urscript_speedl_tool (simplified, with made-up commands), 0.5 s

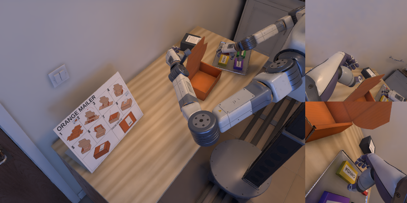R 485 1048 1210, 14 93 35, -92 0 39, 71, tips 15 4 124, 21 89 125, 4 90 126, -12 90 122, -28 92 108. L 147 791 949, 55 39 74, 76 13 -64, 29, tips 15 -25 125, 21 -69 125, 4 -69 125, -13 -70 122, -27 -72 109. Base. Camera 1103, 0 78 62, 100 0 0

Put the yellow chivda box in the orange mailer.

right: speedl(in_tool([0.026, 0.000, 0.059, 0.01, 0.01, 0.02]), a=5)
right: rq_move(96)
right: set_thumb([-0.001, 0.011, 0.000])
right: set_index([0.000, -0.012, 0.000])
right: set_middle([0.000, -0.010, 0.000])
right: set_ring([0.000, -0.010, 0.000])
right: set_little([0.001, -0.012, 0.002])
left: speedl(in_tool([0.000, 0.000, 0.000, 0.00, 0.00, 0.00]), a=5)
left: rq_move(178)
left: set_thumb([0.000, 0.000, 0.000])
left: set_index([0.000, 0.000, 0.000])
left: set_middle([0.000, 0.000, 0.000])
left: set_ring([0.000, 0.000, 0.000])
left: set_little([0.000, 0.000, 0.000])
set_base([0.000, 0.000, 0.000])
